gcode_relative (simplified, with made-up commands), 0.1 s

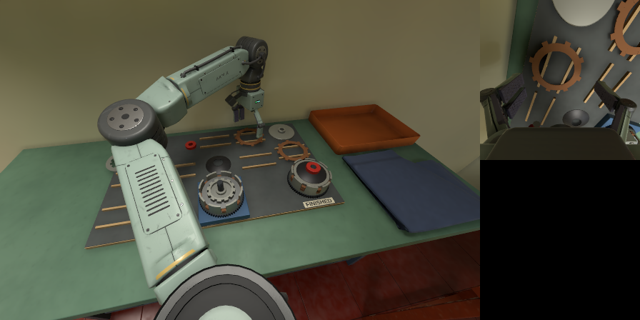R 771 -147 920, -1 0 -100, -92 -39 1, 116. Base. Camera 236 -15 1313, 69 -13 -71, -18 -98 0

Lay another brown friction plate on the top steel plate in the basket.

G91 G1 X2.2 Y-0.7 Z-6.3
